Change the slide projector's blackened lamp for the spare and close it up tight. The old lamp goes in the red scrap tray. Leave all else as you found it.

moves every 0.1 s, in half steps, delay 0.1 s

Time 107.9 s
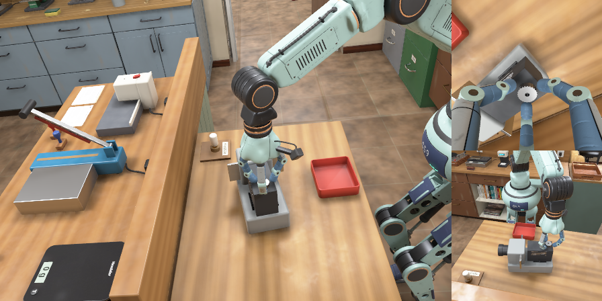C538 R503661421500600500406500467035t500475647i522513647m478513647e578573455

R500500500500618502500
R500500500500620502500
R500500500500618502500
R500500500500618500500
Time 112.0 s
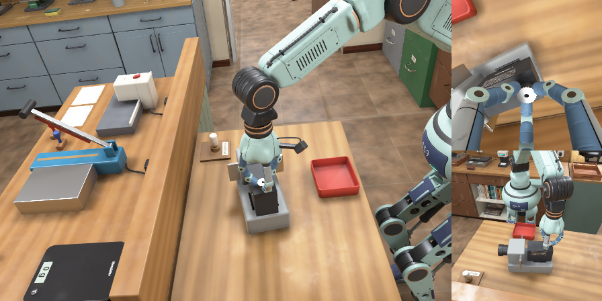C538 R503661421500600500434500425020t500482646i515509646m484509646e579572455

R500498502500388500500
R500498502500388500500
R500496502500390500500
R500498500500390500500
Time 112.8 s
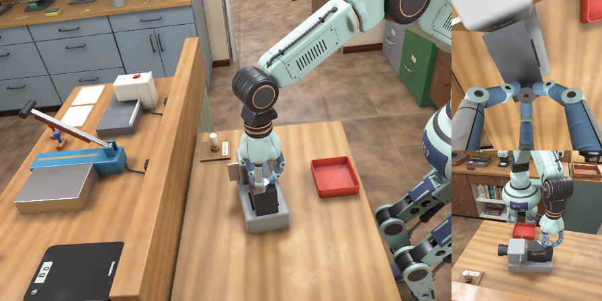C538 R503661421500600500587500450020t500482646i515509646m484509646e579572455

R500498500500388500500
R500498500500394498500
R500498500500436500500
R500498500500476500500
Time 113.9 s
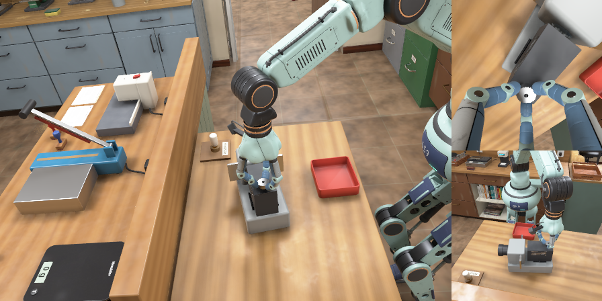C538 R503661421500600500598500519020t500481646i515509646m484509646e578573455

R502496500500502500500t500507497i492495496m510494495
R502496500500506500500t500501500i499500500m501500500
R502496500500512500500t500498500i502501500m498501500
R500496500500526500500t500496500i503502500m496502500
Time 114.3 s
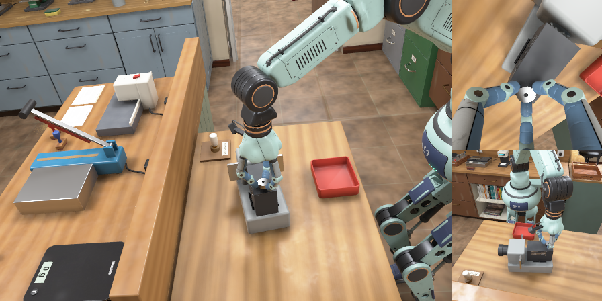C538 R503661421500600500599500514024t500479647i516509646m483510647e579572455

R500498500500562500500i503502499
R500500500500598500500
R500502500500614502500t500499500i503502500m498501500
R500500500500618502500t500499500m498501500
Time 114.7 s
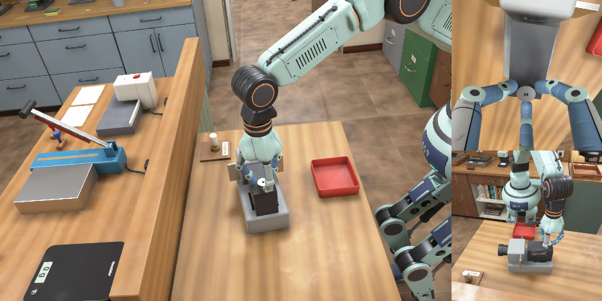C538 R503660421500600500593500463030t500476646i519511646m480511646e579572455

R500500500500620500500t500499500i502502501m499501500
R500500500500620500500t500499500m499501500
R500502500500618500500t500499500
R500500500500618500500i501500500
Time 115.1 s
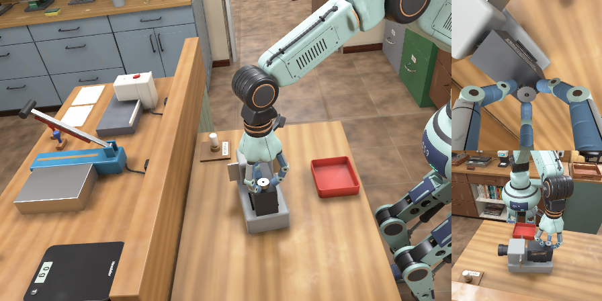C538 R503660421500600500520500402034t500475646i521513646m478512646e579572455

R500500500500620500500
R500500500500620502500
R500500500498616502500
R500500500498618502500
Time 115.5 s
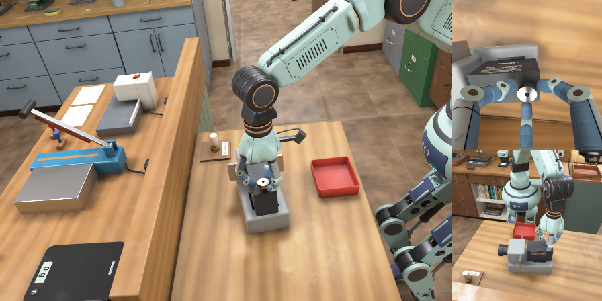C538 R503660421500600500437500422035t500475646i522512646m478512646e579572455

R500500500500618500500
R500500500500618500500
R500500500500618500500
R500500500498618500500
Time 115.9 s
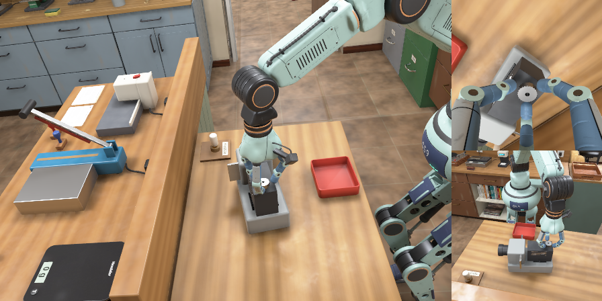C538 R503660421500600500401500488035t500475646i522512646m478512646e579572455

R500500500498618502500
R500500500500618502500
R500500500500618500500
R500500500500618500500
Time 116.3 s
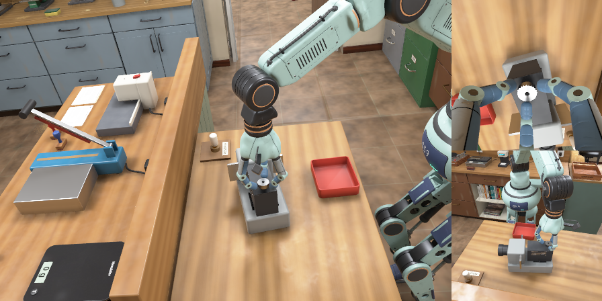C538 R503660421500600500436500577035t500475646i522512646m478512646e579572455

R500500500500618500500
R500500500500616502500
R500500500500618502500
R500498500500618500500
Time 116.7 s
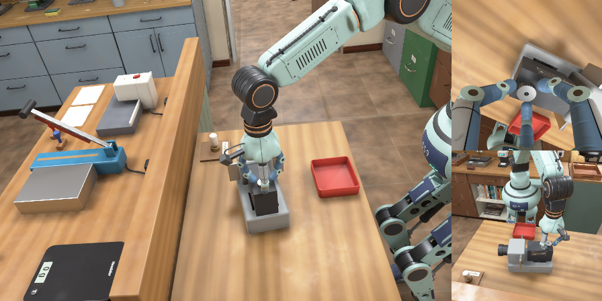C538 R503660421500600500508500600035t500475646i522512646m478512646e579572455

R500500500500616500500
R500500500500608502500
R500500500500570502500
R500500500500526500500
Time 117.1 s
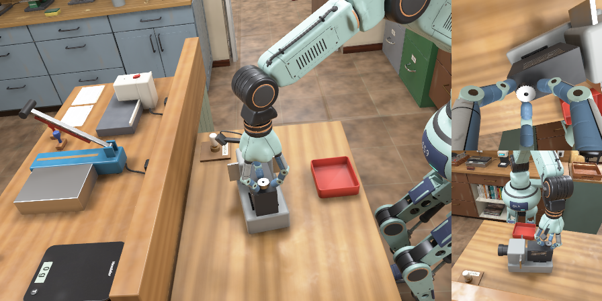C538 R503660421500600500579500561035t500475646i522512646m478512646e579572455

hold
R500500500
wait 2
Rt500512500i490494500m510495500
hold
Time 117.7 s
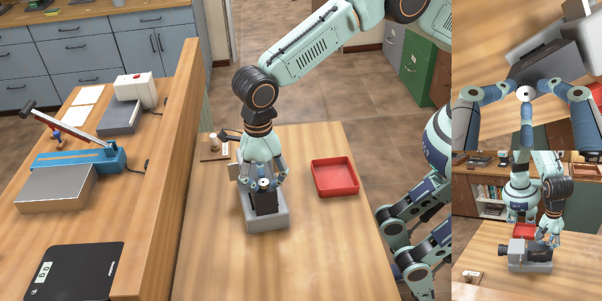C538 R503660421500600500581500559035t500475646i522512646m478512646e579572455

Rt500511500i490494500m510494500
Rt500503497i496498497m504498497
Rt500509494i489493492m511493492
Rt500515490i482489487m518489487
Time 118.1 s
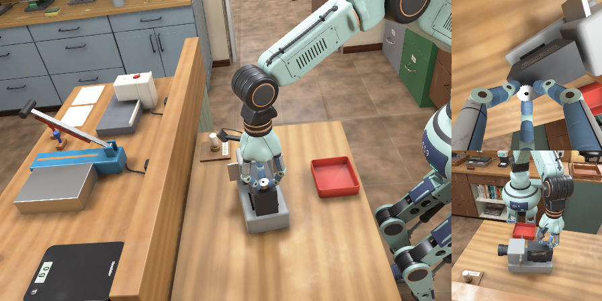C538 R503660421500600500580500559022t500481648i516509647m484510647e579572455

R500500500500476500500m517490489
R500498500500432500500i484490490
R500498500500400500500t500514493m516490490
R502498500500388500500
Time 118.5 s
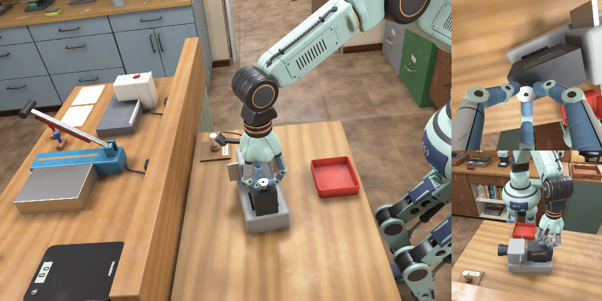C538 R503661421500600500565500576020t500482646i515509646m485509646e579572455

R502498500500390498500
R502498500500388498500
R502498500500388500500
R502498500500388500500
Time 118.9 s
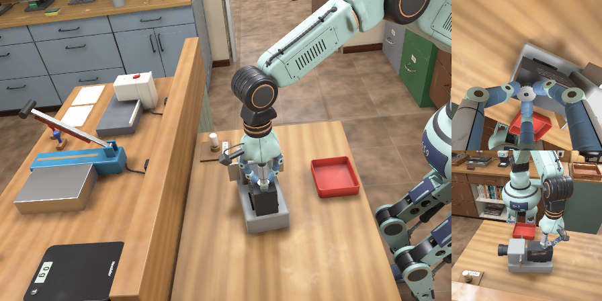C538 R503661421500600500477500597020t500482646i515509646m485509645e579572455

R502498500500388498500
R502498500500386498500
R502498500500386500500i484489489m515489490
R502498500500390500500
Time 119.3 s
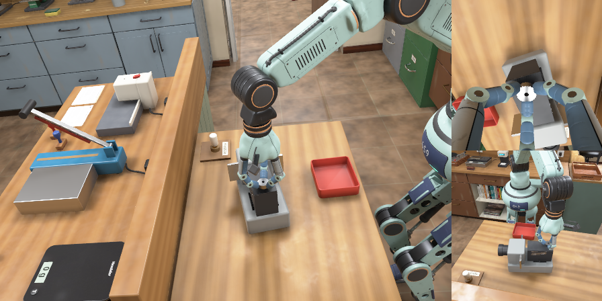C538 R503661421500600500412500548020t500482646i515509646m485509645e579572455

R502498500502390500500
R502498500502388498500
R504496501500388498500
R502498502500386498500i485488490m515488490
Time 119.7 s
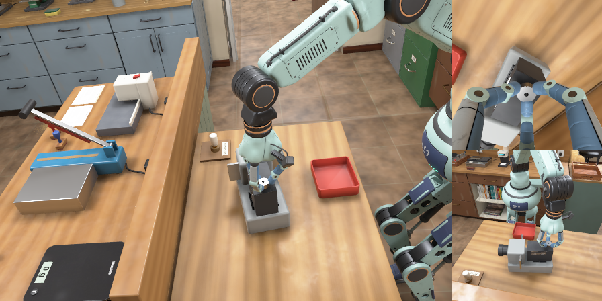C538 R503661421500600500402500479020t500482646i515509645m485509645e579572455

R502498502500388500500
R502496502500390500500
R502496502500388500500
R502498502502388500500
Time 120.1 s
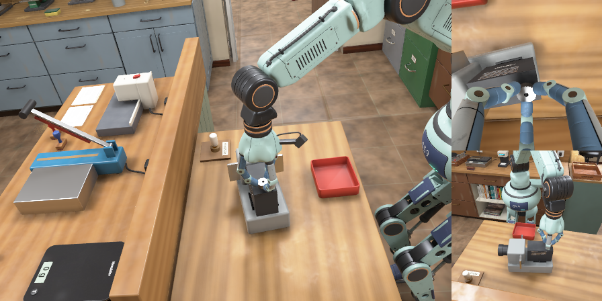C538 R503660421500600500460500408020t500482646i515509645m484509645e579572455

R502498502502388500500
R502496502500388498500
R502496502500390498500
R500498502500390500500i486487491
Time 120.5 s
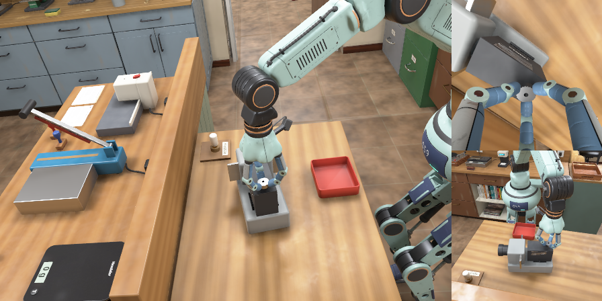C538 R503660421500600500532500405020t500482646i515509645m484509645e579572455

R500498502500388500500
R500496502502388500500
R500498502502390500500
R500498502500388500500
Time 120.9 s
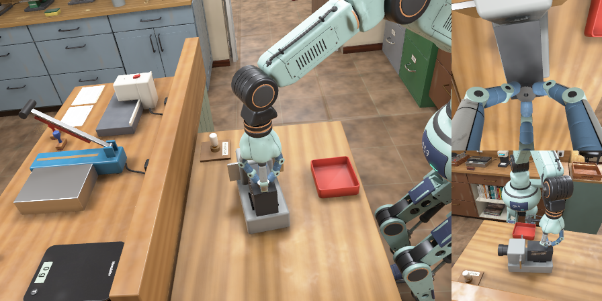C538 R503660421500600500591500459020t500482646i515509645m484509645e579572455

R500498502500414500500
R500498500500456500500
hold
hold
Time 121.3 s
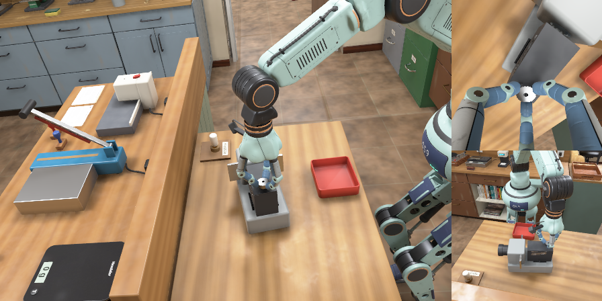C538 R503660421500600500598500519020t500481646i515509645m484509645e579572455

R500498500500504500500t500511495i489490493m512492493
R500498500500506500500t500504498i496497498m504497498
R500498500500512500500t500499500i501501500m499500500
R500498500500526500500t500497500i503502500m497501500
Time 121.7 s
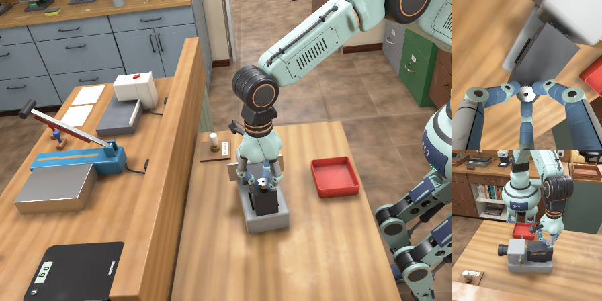C538 R503660421500600500599500516022t500481646i516509646m484509646e579572455

R500498500500562500500t500496500i503502500m496501500
R500500500500598500500
R500500500500614500500t500499500
R500500500500616500500t500499500i502501500m499501500
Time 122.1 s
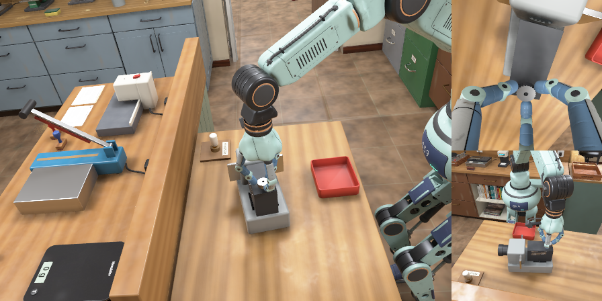C538 R503660421500600500596500473029t500477646i519511646m480510646e579572455

R500500500500616502500i502501501m499502501
R500500500500616502500t500498501i502501501m498502501
R500500500500618500500i502501501
R500500500498620500500
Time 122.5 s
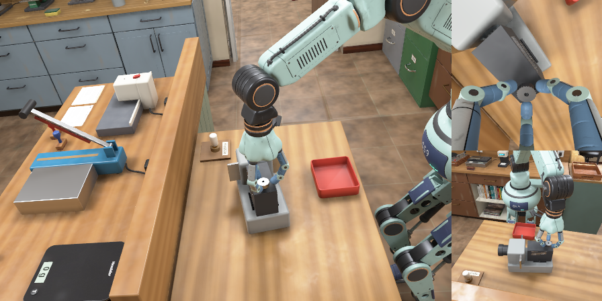C538 R503660421500600500531500405033t500475647i521512646m479512646e579572455

R500502500498618500500
R500500500500620500500
R500500500500620500500
R500500500500618502500
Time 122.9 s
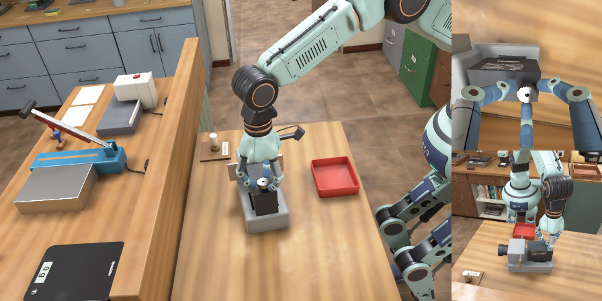C538 R503660421500600500455500410035t500475647i522512647m478512647e579572455

R500500502500618502500
R500500500500616500500
R500500500500620500500
R500500500500616502500
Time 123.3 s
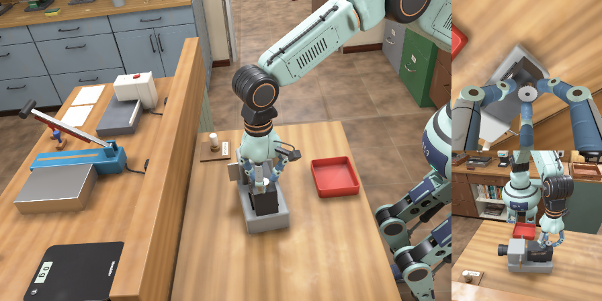C538 R503660421500600500402500478035t500475647i522512647m478512647e579572455

R500500500498618502500
R500500500498620502500
R500500500500620500500
R500500500500618500500
